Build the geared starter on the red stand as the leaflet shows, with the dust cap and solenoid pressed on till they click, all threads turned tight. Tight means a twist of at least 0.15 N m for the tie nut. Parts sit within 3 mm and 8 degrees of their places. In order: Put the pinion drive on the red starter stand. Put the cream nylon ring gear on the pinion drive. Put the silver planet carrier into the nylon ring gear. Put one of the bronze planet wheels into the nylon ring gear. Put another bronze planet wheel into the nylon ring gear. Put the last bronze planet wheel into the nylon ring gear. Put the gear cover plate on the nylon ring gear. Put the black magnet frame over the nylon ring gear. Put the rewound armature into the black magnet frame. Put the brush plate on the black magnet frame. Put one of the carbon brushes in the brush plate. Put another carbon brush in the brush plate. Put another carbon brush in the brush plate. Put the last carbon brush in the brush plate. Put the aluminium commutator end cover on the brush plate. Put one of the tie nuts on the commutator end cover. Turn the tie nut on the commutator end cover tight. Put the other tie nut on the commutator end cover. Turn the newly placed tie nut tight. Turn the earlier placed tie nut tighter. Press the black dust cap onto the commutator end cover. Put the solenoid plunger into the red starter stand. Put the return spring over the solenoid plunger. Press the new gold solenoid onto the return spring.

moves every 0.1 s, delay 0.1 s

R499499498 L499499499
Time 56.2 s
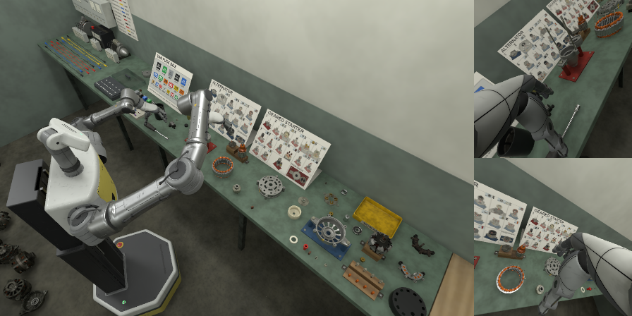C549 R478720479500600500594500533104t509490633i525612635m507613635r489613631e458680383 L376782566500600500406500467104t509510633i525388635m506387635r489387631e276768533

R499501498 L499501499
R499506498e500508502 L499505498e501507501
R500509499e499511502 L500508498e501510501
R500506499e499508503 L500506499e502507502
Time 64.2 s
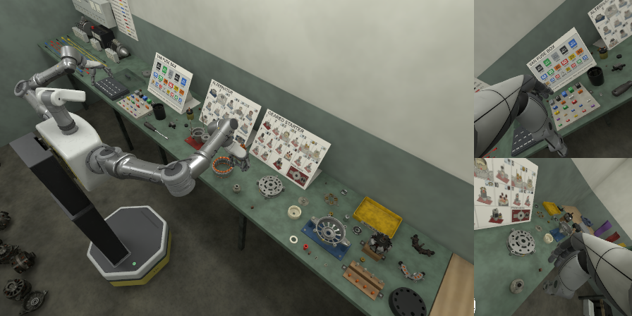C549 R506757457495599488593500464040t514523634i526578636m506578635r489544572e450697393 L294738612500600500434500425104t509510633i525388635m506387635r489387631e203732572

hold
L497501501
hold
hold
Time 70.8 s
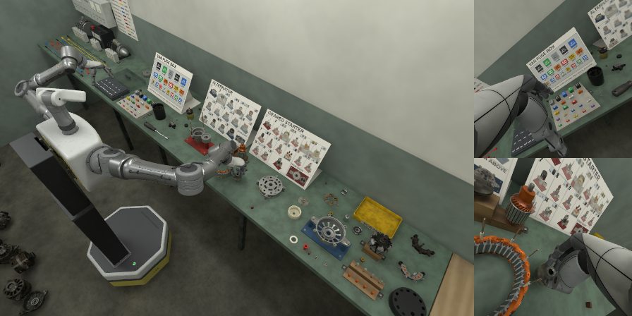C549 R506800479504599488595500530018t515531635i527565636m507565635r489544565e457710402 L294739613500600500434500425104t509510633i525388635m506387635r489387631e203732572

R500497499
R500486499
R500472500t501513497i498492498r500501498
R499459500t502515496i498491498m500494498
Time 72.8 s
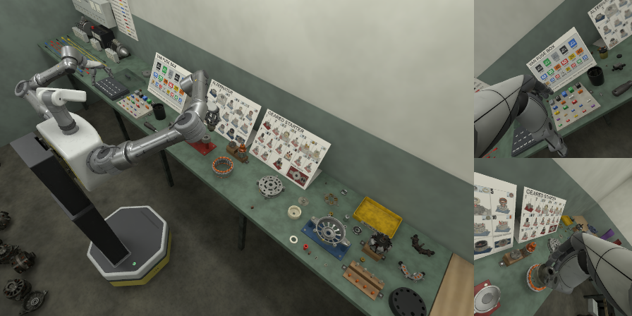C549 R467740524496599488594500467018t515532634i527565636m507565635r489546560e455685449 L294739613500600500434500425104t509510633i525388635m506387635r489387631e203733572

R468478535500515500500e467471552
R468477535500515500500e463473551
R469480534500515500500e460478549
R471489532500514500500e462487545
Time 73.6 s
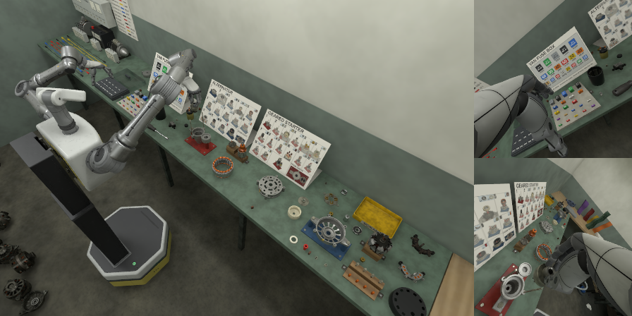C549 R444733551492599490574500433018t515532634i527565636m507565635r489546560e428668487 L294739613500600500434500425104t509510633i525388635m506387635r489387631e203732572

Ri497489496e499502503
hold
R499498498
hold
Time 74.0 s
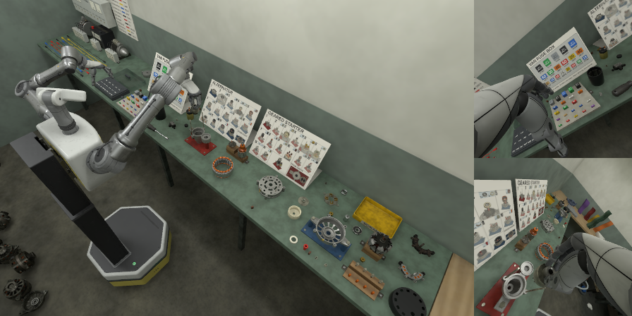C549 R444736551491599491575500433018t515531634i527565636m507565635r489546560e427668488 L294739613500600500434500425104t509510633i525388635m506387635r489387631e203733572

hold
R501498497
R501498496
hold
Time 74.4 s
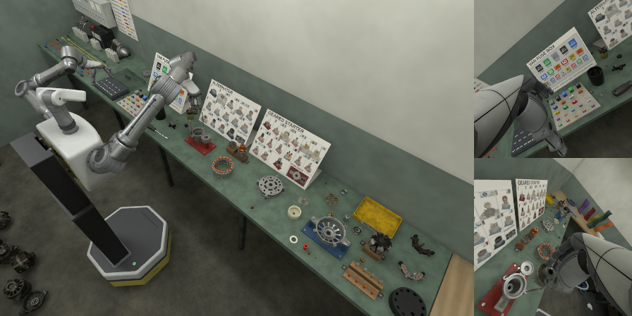C549 R444736551491599490575500434018t515531634i527565636m507565635r489546560e427668488 L294739613500600500434500425104t509510633i525388635m506387635r489387631e203733572

hold
hold
R500510502500501500500
R501523504
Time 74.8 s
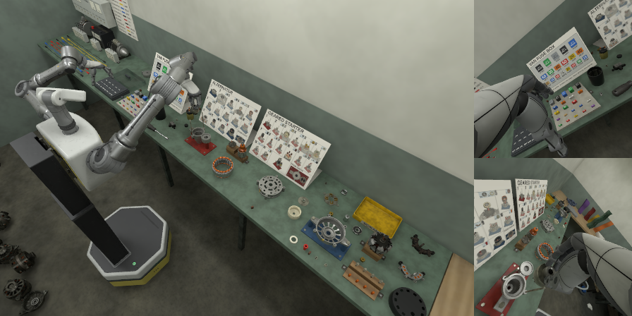C549 R444738551491599491574500433018t515531634i527565636m507565635r489546560e427669489 L294739613500600500434500425104t509510633i525388635m506387635r489387631e203733572

R501532502
R500536500
R500537498
R500536497
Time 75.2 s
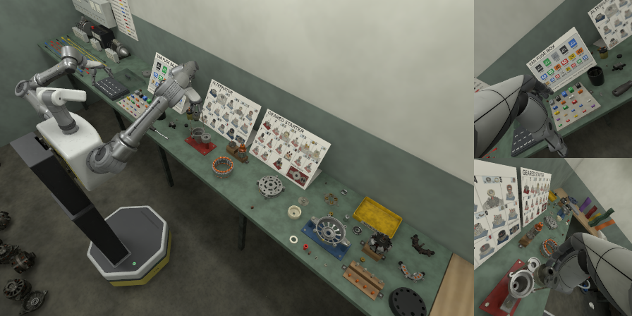C549 R444752553491599490574500433018t515531634i527565636m507565635r489546560e429675492 L294739613500600500434500425104t509510633i525388635m506387635r489387631e203732572

R499537497e503518510
R499537498
R499536499
R500534498
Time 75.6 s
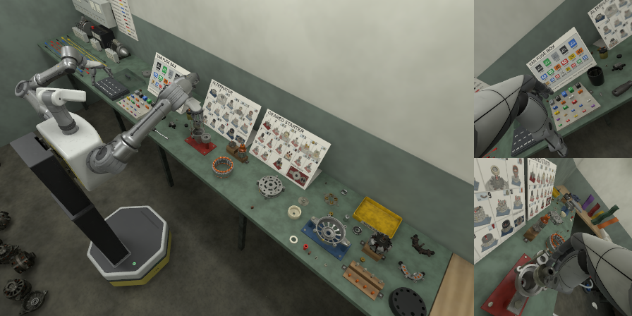C549 R444771552491599490574500433018t515531634i527565636m507565635r489546560e432685496 L294739613500600500434500425104t509510633i525388635m506387635r489387631e203733572

R501528498
R500520498
R499509498
R499501498
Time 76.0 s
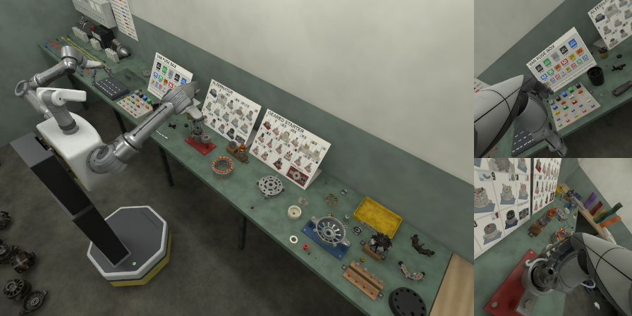C549 R444781552491599490574500433018t515531634i527565636m507565635r489546560e433690498 L294739613500600500434500425104t509510633i525388635m506387635r489387631e203733572

hold
hold
hold
R502500498
R502502497500500499500
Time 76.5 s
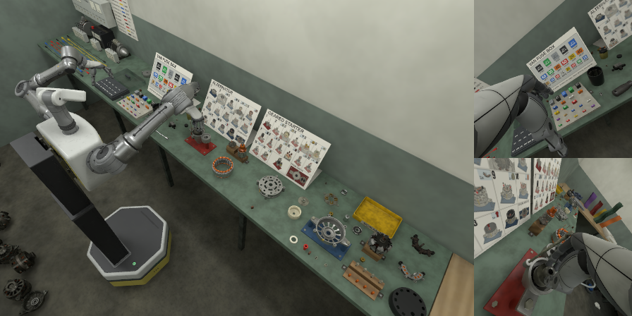C549 R444781552491599490574500433018t515531634i527565636m507565635r489546560e433691498 L294739613500600500434500425104t509510633i525388635m506387635r489387631e203733572

R501503498
R500503499
R500503498
R500503498
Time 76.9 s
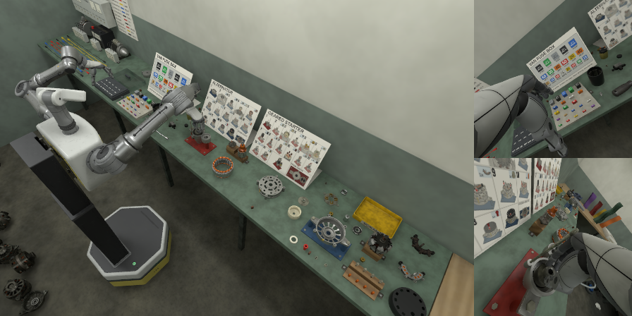C549 R445783552492599490574499433018t515531634i527565636m507565635r489546560e433692499 L294739613500600500434500425104t509510633i525388635m506387635r489387631e203733572

R500503498
R500504498
R500504498
R500503499
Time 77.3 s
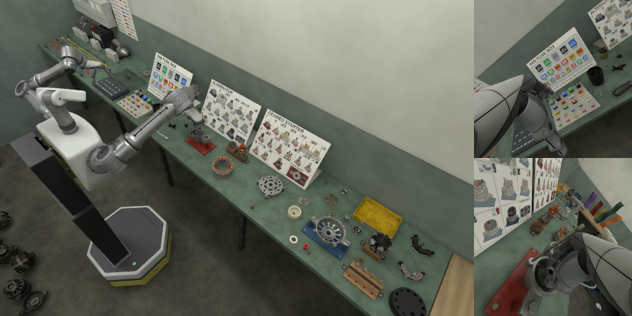C549 R445786552492599490574499433018t515531634i526565636m507565635r489546560e434693499 L294739613500600500434500425104t509510633i525388635m506387635r489387631e203733572

hold
R500499498
hold
hold
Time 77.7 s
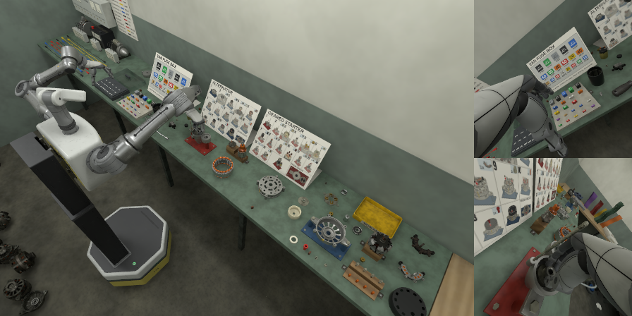C549 R445786552492599490574499433018t515531634i526565636m507565635r489546560e434694499 L294739613500600500434500425104t509510633i525388635m506387635r489387631e203733572

R500499498t503513497i498492498m500495498
Rt501504499i499497499m500498499
Rt500499500i500501500m500501500
hold
Ri500501500m500501500
Rt500498500i500505500m500505500r500498504
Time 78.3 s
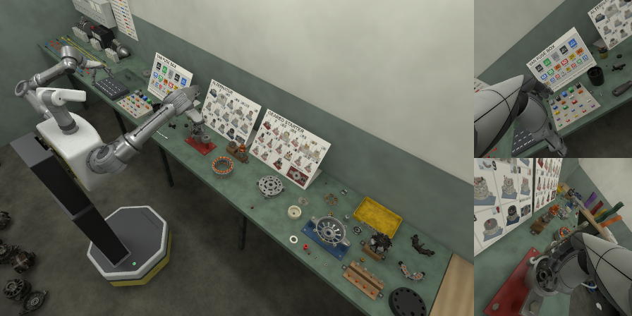C549 R445786552492599490574499433020t515530634i526566636m507566635r489546560e434694499 L294739613500600500434500425104t509510633i525388635m506387635r489387631e203733572

Rt500499500m500504500r500497507
R500500499t500501500i499503499r500497507
Rr500499506
Rr500500504
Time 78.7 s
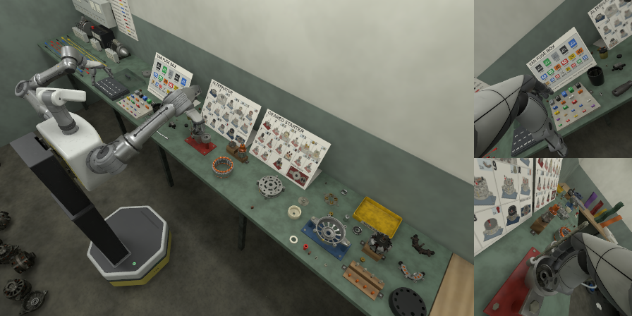C549 R445786552492599490574499433024t515530634i526570635m507570635r489543567e434694499 L294739613500600500434500425104t509510633i525388635m506387635r489387631e203733572

hold
Rr500500502
hold
R500497498
R500487498
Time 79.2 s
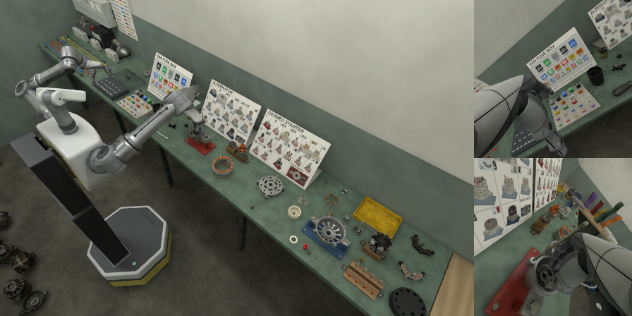C549 R445786552492599490574499433024t515531634i525571635m507570635r489543571e434694499 L294739613500600500434500425104t509510633i525388635m506387635r489387631e203733572

R500475498
R500464498e494479495
R500456498
R499451499
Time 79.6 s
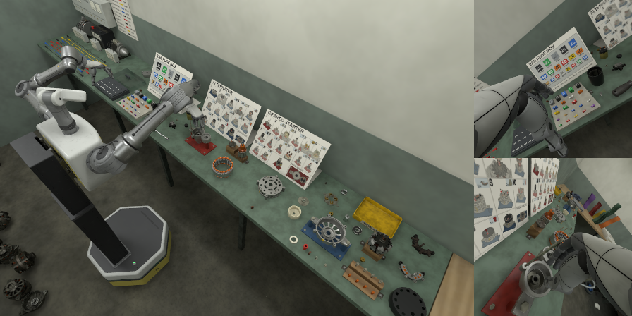C549 R445774552492599491574499433024t515531634i525571635m507570635r489543572e433688497 L294739613500600500434500425104t509510633i525388635m506387635r489387631e203733572

R500449499
R501449498
R500451498500499500500
R500464496500493500500
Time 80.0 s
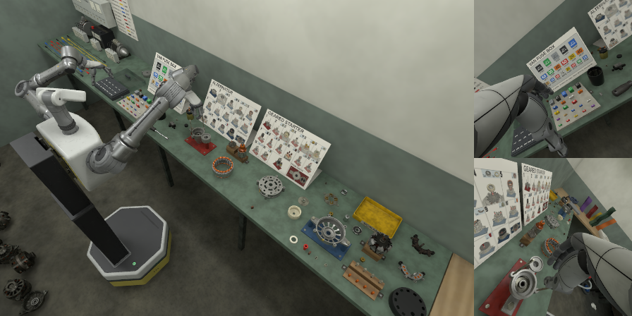C549 R445752552492599491574500433024t515531634i525571635m507570635r489543572e430677492 L294739613500600500434500425104t509510633i525388635m506387635r489387631e203733572

R500479494500486500500t500498500i500502500m500502500
R501490493500483500500t499495500i500505500m500506500
R501496493500483500500t499492500i500508500m500509500
R501498493500483500500t498490500i500510500m500510500
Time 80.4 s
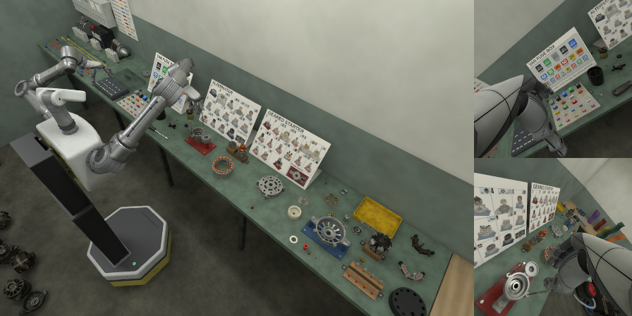C549 R445744550494599489587500450031t515528634i525574635m507574635r489543572e430669486 L294739613500600500434500425104t509510633i525388635m506387635r489387631e203733572

R500499493500482500500t498489500i500511500m500510500e502491487
R500499492500482500500t498489500i500511500m500511500
R500500492500483500500t498489499i500511500m500511500
R501500493500484500500t498489499i500510500m500511500
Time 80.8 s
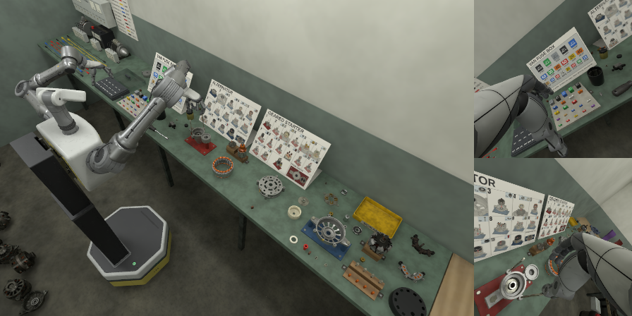C549 R445744547497599488597499475058t513514634i526588635m507588635r489543572e431665479 L294739613500600500434500425104t509510633i525388635m506387635r489387631e203733572

R501500494500486500500t499491500i500509500m500509500
R500500495500489500500
R500500496500492500500
R500500497500495500500
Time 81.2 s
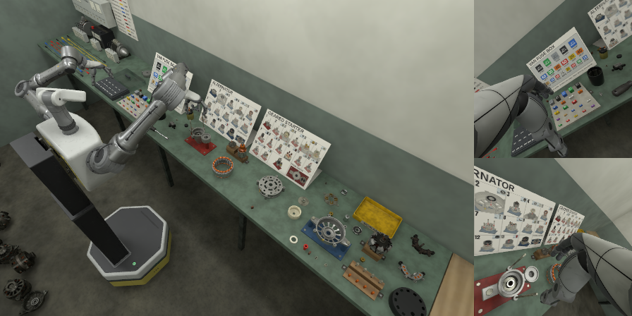C549 R445744545500599487600499495079t511504634i526598635m507598635r489543572e434664473 L294739613500600500434500425104t509510633i525388635m506387635r489387631e203733572

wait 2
R500499498
hold
B500497500
B500491500
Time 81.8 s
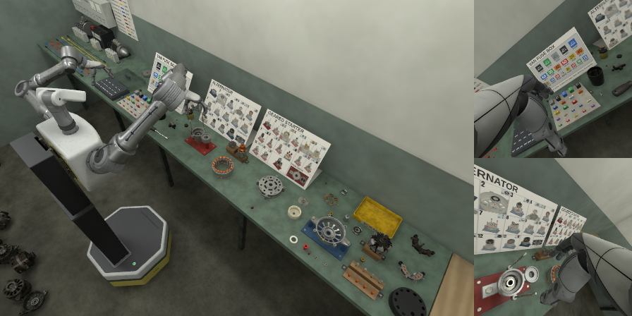C549 R445744545501599487600499498079t511503634i526599635m507599635r489543572e434663472 L294739613500600500434500425104t509510633i525388635m506387635r489387631e203733572

B500485500
R503500496501500501500 B500479500
B500472500
B500466500
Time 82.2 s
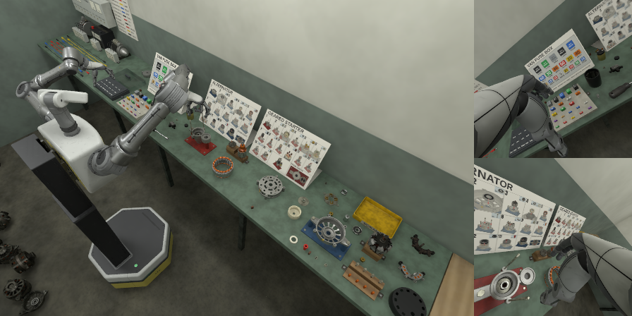C549 R450744541500599487600499498079t511503634i526599635m507599635r489543572e439663467 L299739609500600500434500425104t509510633i525388635m506387635r489387631e208732568

B500461500
B500456500
B500451500
B500446499
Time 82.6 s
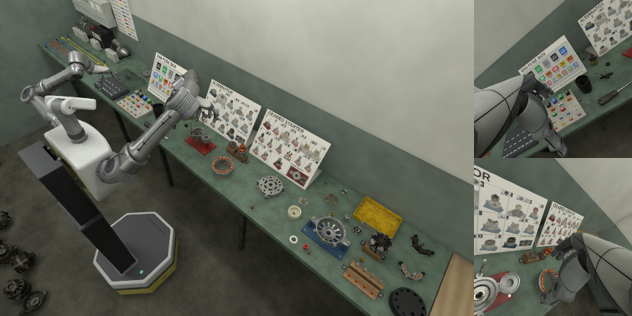C549 R463744530500599488600500498079t511503634i526599635m507599635r489543572e452663456 L311739598500600500434500425104t509510633i525388635m506387635r489387631e221732557

B500441499
B500438500
B500436500
B500433500
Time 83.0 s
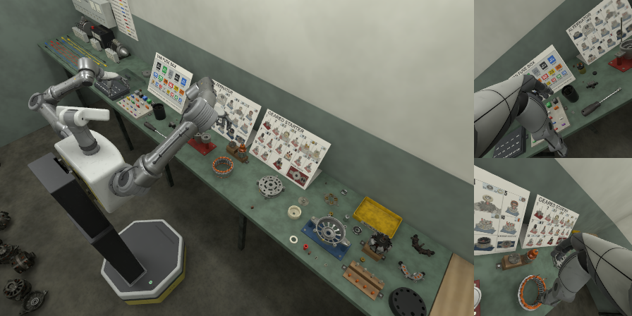C549 R485744511500599488600500498079t511503634i526599635m507599635r489543572e477663434 L334739578500600500434500425104t509510633i525388635m506387635r489387631e245732536

B500430500
B500429499
B499428499
B500428500
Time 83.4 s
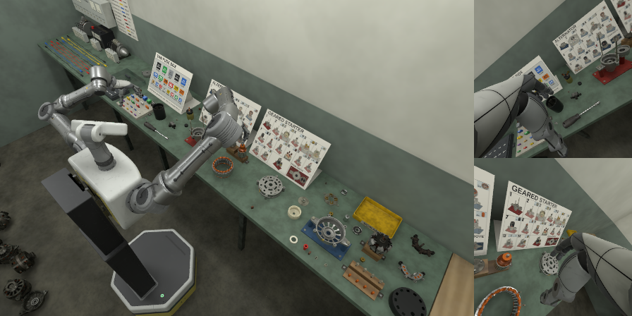C549 R505744493500599488600500497079t511503634i526599635m507599635r489543572e494663419 L354739561500600500434500425104t509510633i525388635m506387635r489387631e263732520

B500428500
B500429500
B500431499
B500432499
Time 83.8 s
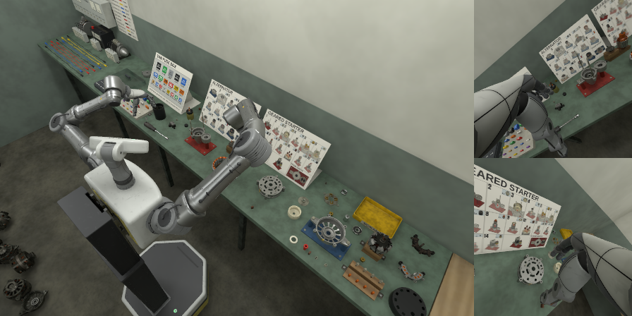C549 R529744472500599488600500497079t511503634i526599635m507599635r489543572e518663398 L378739540500600500434500425104t509510633i525388635m506387635r489387631e287733499

B500435500
B500437500
B500441500
B500445500
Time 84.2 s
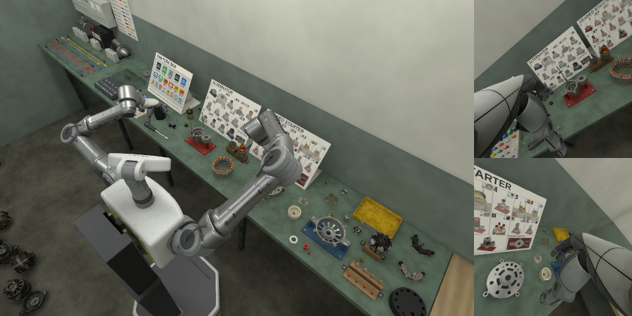C549 R551744452500599488600500497079t511503634i526599635m507599635r489543572e539663379 L400739521500600500434500425104t509510633i525388635m506387635r489387631e309733480

B500450500
B499454499
B500459499
B500464500
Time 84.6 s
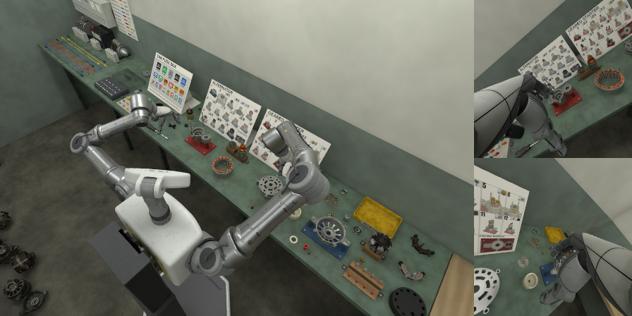C549 R568744437500599488600500497079t511503634i526599635m507599635r489543572e556663363 L417739506500600500434500425104t509510633i525388635m506387635r489387631e326733465

B500470500
B500477500
B500483500
B500489500
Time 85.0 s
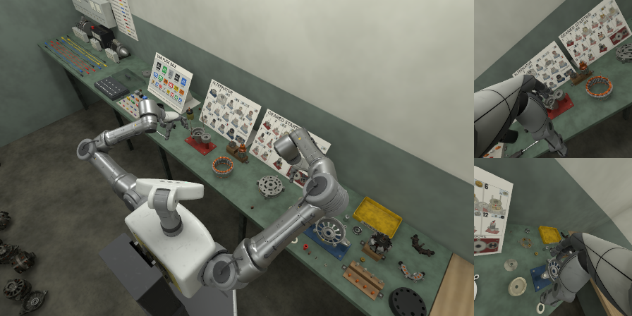C549 R579744428500599488600500497079t511503634i526599635m507599635r489543572e567663354 L428738496500600500434500425104t509510633i525388635m506387635r489387631e336733456

hold
hold
hold
hold
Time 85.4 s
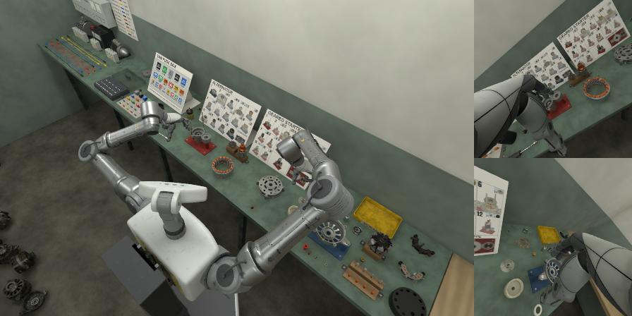C549 R580744426500599488600500497079t511503634i526599635m507599635r489543572e569663353 L429739495500600500434500425104t509510633i525388635m506387635r489387631e338733454

hold
hold
R501512497
R500526497
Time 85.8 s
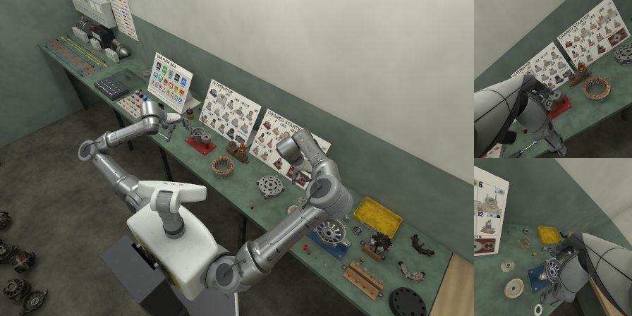C549 R580745426500599488600500497079t511503634i526599635m507599635r489543572e569664353 L429739495500600500434500425104t509510633i525388635m506387635r489387631e338732455

R500537496
R502544495
R502549495500501500500
R501550496e505524519
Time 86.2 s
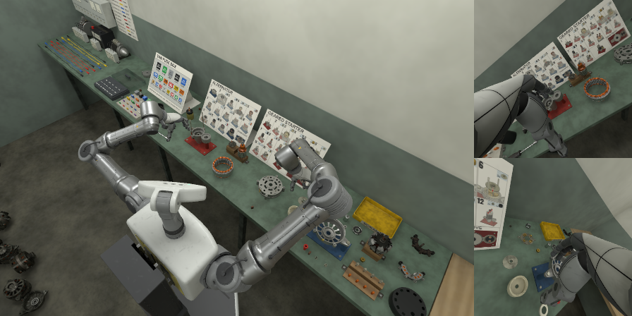C549 R580760425500599487600500497079t511503634i526599635m507599635r489543572e572670356 L429739495500600500434500425104t509510633i525388635m506387635r489387631e338733455

R500551497500500500500e504525520
R499549498e504527520
R500546499e504528518
R500542499e503527516
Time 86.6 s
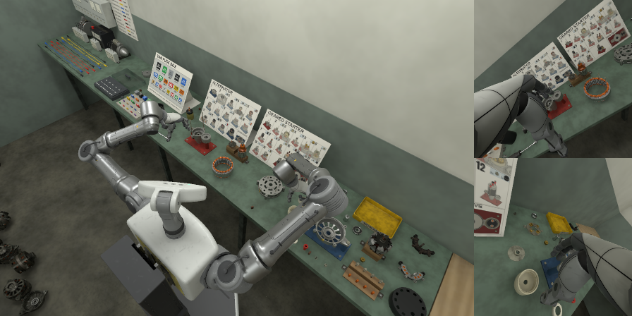C549 R581783425500599487600500496079t511503634i526599635m507599635r489543572e574681365 L429739495500600500434500425104t509510633i525388635m506387635r489387631e338733455

R500534498e502522513
R500525498
R499513498
hold
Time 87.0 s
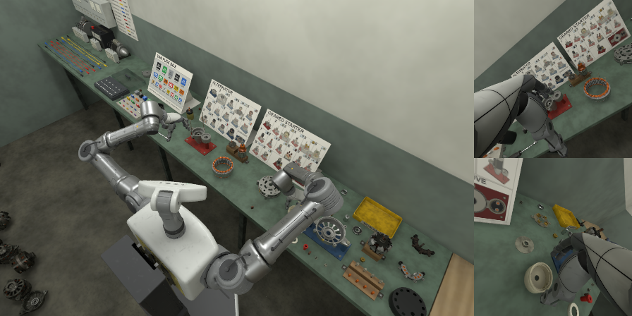C549 R581799425500599487600500496079t511503634i526599635m507599635r489543572e575691371 L429739495500600500434500425104t509510633i525388635m506387635r489387631e338733455

hold
hold
R500507500
R500514501
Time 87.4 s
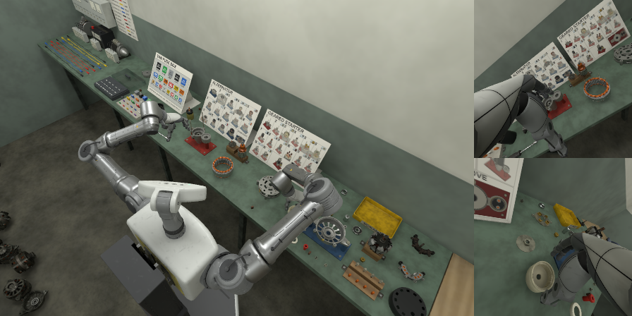C549 R581799425500599487600500497079t511503634i526599635m507599635r489543572e575691371 L429739495500600500434500425104t509510633i525388635m506387635r489387631e338733455

R500516500
R500514499
R500508499501500501500
hold
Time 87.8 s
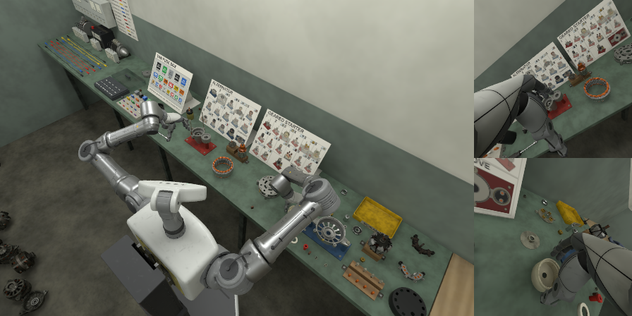C549 R581806425500599487600500496079t511503634i526599635m507599635r489543572e575696373 L429739495500600500434500425104t509510633i525388635m506387635r489387631e338733455

R500499498500500500500
Ri500498500m500498500
Rt501503500i500494500m500495500
hold
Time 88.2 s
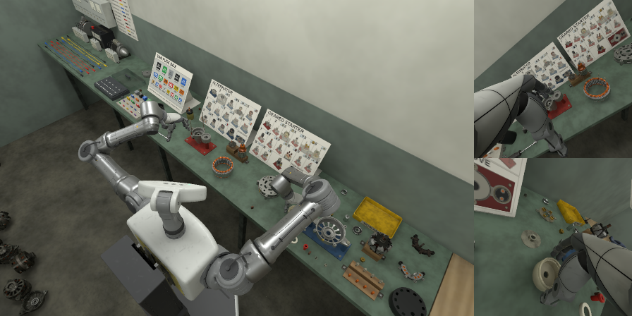C549 R580807425499599487600500496079t511503634i526598635m507598635r489543572e575697373 L429739495500600500434500425104t509510633i525388635m506387635r489387631e338733455

Rt501503500i500494500m500495500
Rt501503500i500495500m500495500
Rt501504500i500495500m500495500
Rt501504500i500495500m500495500
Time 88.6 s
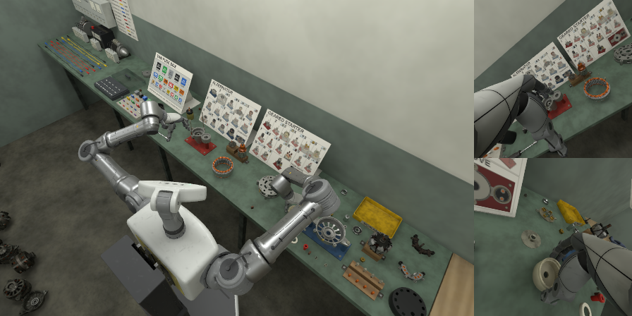C549 R581807425499599487600500496068t511507634i526590635m507592635r489543572e575697373 L429739495500600500434500425104t509510633i525388635m506387635r489387631e338733455

Rt501504500i500495500m500495500
Rt500501500i500499500m500499500
Rt500506500i500499500m500498499r500501499
Rt501510500i500497500m500497499r500500497
Rt500510500r500500497
Rt500509500i499495500m500495500r500500497
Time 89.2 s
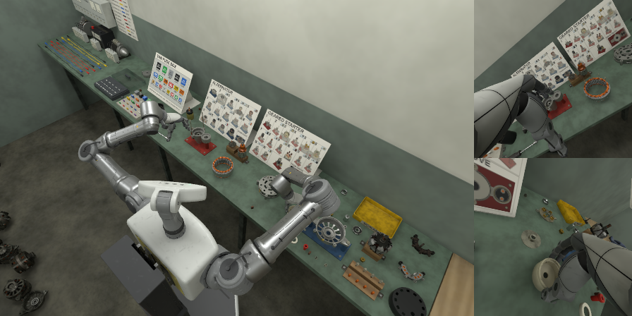C549 R581807425499599487600500496063t512509634i526587635m507589635r489544570e575697373 L429739495500600500434500425104t509510633i525388635m506387635r489387631e338733455

Rt500509500r500500497
Rt500509499m500495499r500500497
Rt500509499r500500497
hold
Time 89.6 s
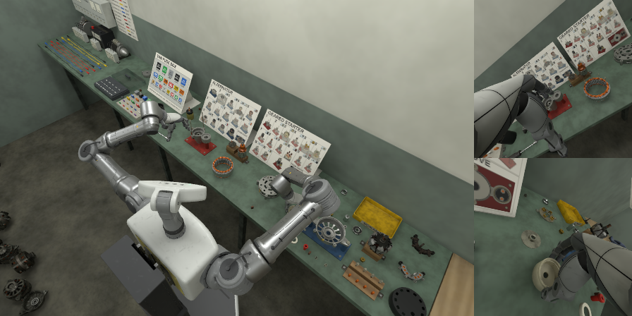C549 R581807425499599487600500496062t512510634i525587636m507589636r489543566e575697373 L429739495500600500434500425104t509510633i525388635m506387635r489387631e338733455

R500497499t500509500r500501497
R500486499
R500472499500502500500t500509500r500501497
R499459502500507500500t500510500r500501498
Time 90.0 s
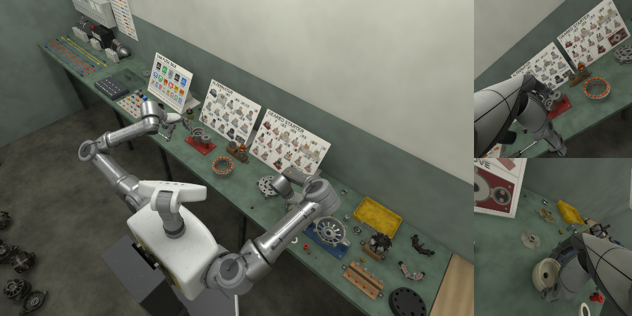C549 R581803425499599487600500496062t512509634i525587636m507588635r489544562e575693371 L429739495500600500434500425104t509510633i525388635m506387635r489387631e338733455

R498452504500512500500t500510500
R498449506500515500500t500510500r500502499
R499448507500517500500t500509500e488479501
R499448507500518500500t500509499
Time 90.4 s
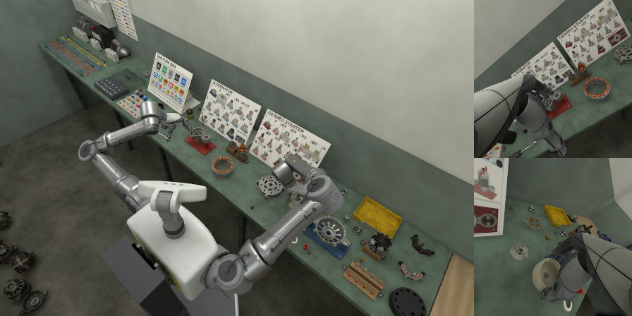C549 R580785427497599488598500481062t512510634i525587636m507588635r489546561e573685369 L429739495500600500434500425104t509510633i525388635m506387635r489387631e338733455

R498448507499518500500t500509499
R498447507499518500500t500509500
R498448507500518500500t500509500
R498452507500517500500t500509500
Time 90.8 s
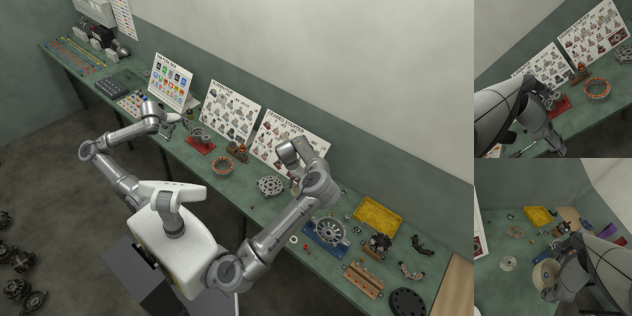C549 R579762431494599489589500455062t512509634i525587636m507588635r489547560e568677369 L429739495500600500434500425104t509510633i525388635m506387635r489387631e338733455

R499457506500515500500t500510500
R499467504500511500500t500510500
R499476502500508500500t500510500
R500487500t500509500
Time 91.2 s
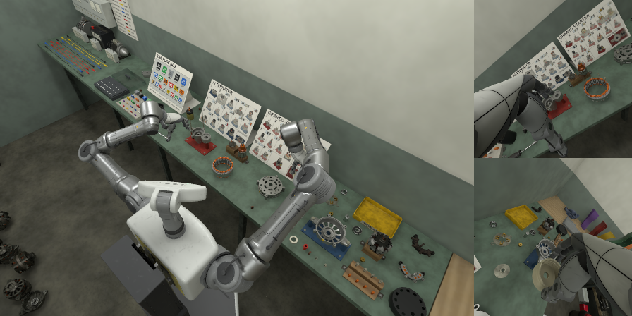C549 R578743434492599491577500436062t512510634i525587636m507588635r489547560e563673371 L429739495500600500434500425104t509510633i525388635m506387635r489387631e338732455

R500496499t500509499
Rt500510499i500496499
Rt500510500
R500499498500501500500t500509500
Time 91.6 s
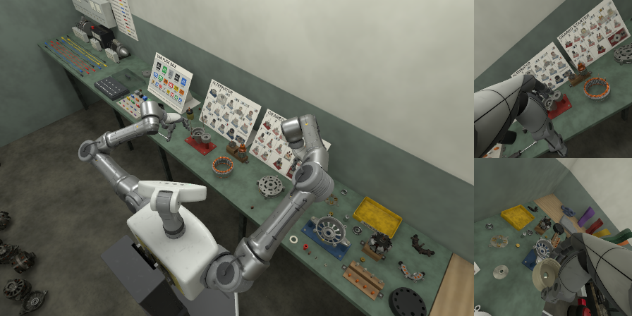C549 R578740435492599491575500434062t512510634i525587636m507588635r489547560e562672372 L429739495500600500434500425104t509510633i525388635m506387635r489387631e338732455

Rt500509500 B500503500
Rt500509500 B500507500
Rt500509500 B500513500
Rt500510500 B500518500
